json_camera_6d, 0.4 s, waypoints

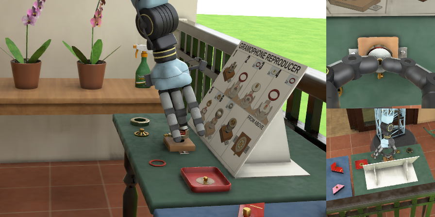R 47 40 1339, 22 94 27, 15 24 -96, 2, tips 0 -15 158, 30 113 166, 0 11 161, -30 113 166. Camera 453, 5 -96 -26
{"arm": {"position": [0.047, 0.040, 1.339], "rotation": [0.963, -0.255, 0.086, 0.148, 0.237, -0.960], "gripper": 0.002, "thumb": [0.000, -0.015, 0.158], "index": [0.030, 0.113, 0.166], "middle": [0.000, 0.011, 0.161], "ring": [-0.030, 0.113, 0.166]}}

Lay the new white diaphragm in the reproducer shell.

{"arm": {"position": [0.047, 0.046, 1.340], "rotation": [0.963, -0.255, 0.086, 0.148, 0.237, -0.960], "gripper": 0.000, "thumb": [0.000, -0.013, 0.157], "index": [0.030, 0.112, 0.166], "middle": [0.000, 0.009, 0.159], "ring": [-0.030, 0.113, 0.166]}}
